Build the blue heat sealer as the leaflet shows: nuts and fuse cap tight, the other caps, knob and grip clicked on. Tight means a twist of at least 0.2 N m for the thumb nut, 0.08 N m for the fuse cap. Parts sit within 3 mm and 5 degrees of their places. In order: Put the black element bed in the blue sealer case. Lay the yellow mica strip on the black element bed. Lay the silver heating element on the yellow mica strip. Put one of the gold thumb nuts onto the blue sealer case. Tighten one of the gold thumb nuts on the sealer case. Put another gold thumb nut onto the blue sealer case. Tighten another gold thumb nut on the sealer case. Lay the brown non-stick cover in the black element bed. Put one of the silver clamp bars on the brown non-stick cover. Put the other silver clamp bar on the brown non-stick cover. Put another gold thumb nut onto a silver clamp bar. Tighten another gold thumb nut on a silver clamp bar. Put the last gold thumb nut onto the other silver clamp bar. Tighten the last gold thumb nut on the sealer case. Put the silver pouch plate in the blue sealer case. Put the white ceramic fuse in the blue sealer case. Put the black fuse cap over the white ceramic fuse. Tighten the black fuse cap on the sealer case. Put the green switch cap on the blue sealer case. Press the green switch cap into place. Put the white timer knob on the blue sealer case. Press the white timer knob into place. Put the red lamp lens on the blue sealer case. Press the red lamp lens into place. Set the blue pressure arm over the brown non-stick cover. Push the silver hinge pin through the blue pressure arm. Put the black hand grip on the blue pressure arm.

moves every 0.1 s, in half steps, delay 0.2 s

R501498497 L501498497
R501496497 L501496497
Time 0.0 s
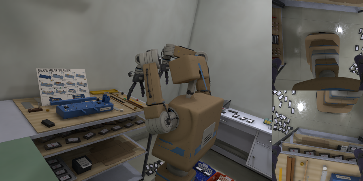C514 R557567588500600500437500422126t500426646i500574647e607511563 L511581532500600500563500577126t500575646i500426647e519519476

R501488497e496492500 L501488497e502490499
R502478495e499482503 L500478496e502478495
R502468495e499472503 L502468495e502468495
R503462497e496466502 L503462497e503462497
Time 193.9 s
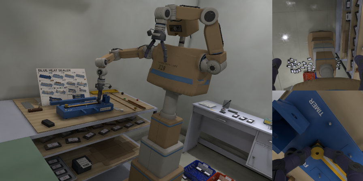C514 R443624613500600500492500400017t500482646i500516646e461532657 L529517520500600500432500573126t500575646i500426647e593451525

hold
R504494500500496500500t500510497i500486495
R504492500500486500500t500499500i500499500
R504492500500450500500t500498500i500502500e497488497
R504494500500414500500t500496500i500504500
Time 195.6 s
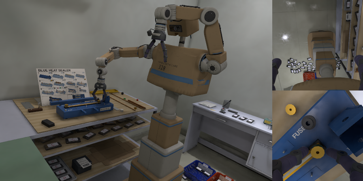C514 R443623613500600500600500497031t500476646i500523647e461529657 L529517520500600500432500573126t500575646i500426647e593451525

R504500500500504500500t500505500i500495500
R504498500500506500500t500505500i500495500
R503498501501508502500t500500501i500495500
R503498501501518502500t500503499i500494498
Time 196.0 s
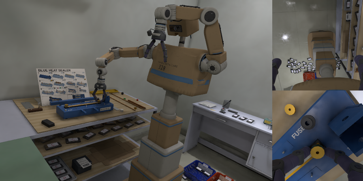C514 R443624613500600500600500495022t500480646i500519647e461529657 L529517520500600500432500573126t500575646i500426647e593451525

R504498500500552500500t500510495i500484493e498496495
R502498499498586501500t500518492i500475488
R502496499498602501500t500520491i500473486
R504496498500604500500i500473487
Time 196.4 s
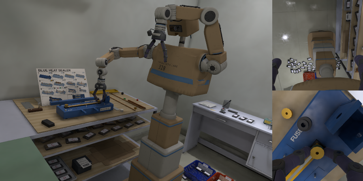C514 R443624613500600500595500468018t500481646i500516646e460529656 L529517520500600500432500573126t500575646i500426647e593451525

R504496498500608500500
R504496498500608500500
R504496498500606500500
R504496498500598500500
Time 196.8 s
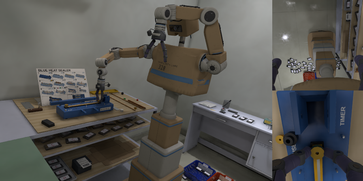C514 R443624613500600500545500411017t500482645i500516646e461531657 L529517520500600500432500573126t500575646i500426647e593451525

R504496500500564500500
hold
hold
hold
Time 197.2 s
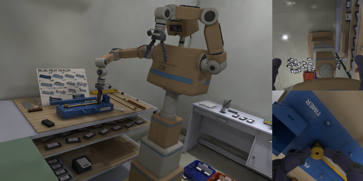C514 R443624613500600500491500400017t500482645i500516646e461532657 L529517520500600500432500573126t500575646i500426647e593451525

R504494500500498500500t500510497i500486495
R502492499500488500500t500499500i500499500
R503492501500450500500t500498500i500502500
R504494500500414500500t500496500i500504500
R504494500500396500500t500496499i500504499e497488497
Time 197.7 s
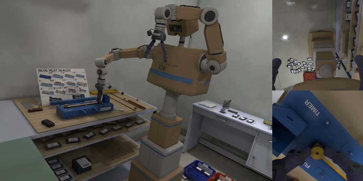C514 R443624613500600500499500400020t500480646i500517647e461532657 L529517520500600500432500573126t500575646i500426647e593451525

R503496501500392500500t500497500
R503496501501392502500t500499500i500503500
R503498501501390502500
R503496501500392500500
